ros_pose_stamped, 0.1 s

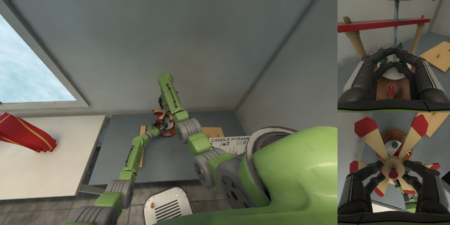R 622 -173 237, 0 0 -100, -97 -25 0, 45, tips 19 -31 146, 18 29 145, -18 29 145, -18 -29 145. L 601 -138 107, 56 -80 -20, -82 -57 0, 0, tips 18 6 146, 18 -6 146, -18 -6 146, -18 7 146. Base. Camera 107 -24 860, 60 -20 -78, -31 -95 0
right_pose: {position: {x: 0.6218, y: -0.1733, z: 0.2370}, orientation: {x: -0.790, y: 0.613, z: -0.002, w: 0.000}}
right_gripper: {position: 0.0445}
right_thumb: {thumb_x: 0.0188, thumb_y: -0.0311, thumb_z: 0.1455}
right_index: {index_x: 0.0184, index_y: 0.0294, index_z: 0.1455}
right_middle: {middle_x: -0.0184, middle_y: 0.0289, middle_z: 0.1453}
right_ring: {ring_x: -0.0184, ring_y: -0.0294, ring_z: 0.1454}
left_pose: {position: {x: 0.6013, y: -0.1381, z: 0.1073}, orientation: {x: 0.687, y: -0.359, z: 0.560, w: 0.292}}
left_gripper: {position: 0.0000}
left_thumb: {thumb_x: 0.0184, thumb_y: 0.0064, thumb_z: 0.1460}
left_index: {index_x: 0.0184, index_y: -0.0065, index_z: 0.1460}
left_middle: {middle_x: -0.0184, middle_y: -0.0064, middle_z: 0.1459}
left_ring: {ring_x: -0.0184, ring_y: 0.0068, ring_z: 0.1460}
base: {forward: 0.0000, left: 0.0000, turn_left: 0.000}

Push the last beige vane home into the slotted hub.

right_pose: {position: {x: 0.6223, y: -0.1734, z: 0.2330}, orientation: {x: -0.790, y: 0.613, z: -0.003, w: 0.001}}
right_gripper: {position: 0.0561}
right_thumb: {thumb_x: 0.0188, thumb_y: -0.0360, thumb_z: 0.1471}
right_index: {index_x: 0.0184, index_y: 0.0363, index_z: 0.1470}
right_middle: {middle_x: -0.0184, middle_y: 0.0360, middle_z: 0.1463}
right_ring: {ring_x: -0.0184, ring_y: -0.0363, ring_z: 0.1469}
left_pose: {position: {x: 0.6014, y: -0.1381, z: 0.1072}, orientation: {x: 0.687, y: -0.359, z: 0.560, w: 0.292}}
left_thumb: {thumb_x: 0.0184, thumb_y: 0.0039, thumb_z: 0.1450}
left_index: {index_x: 0.0184, index_y: -0.0035, index_z: 0.1451}
left_middle: {middle_x: -0.0184, middle_y: -0.0024, middle_z: 0.1449}
left_ring: {ring_x: -0.0184, ring_y: 0.0037, ring_z: 0.1449}
base: {forward: 0.0000, left: 0.0001, turn_left: 0.000}
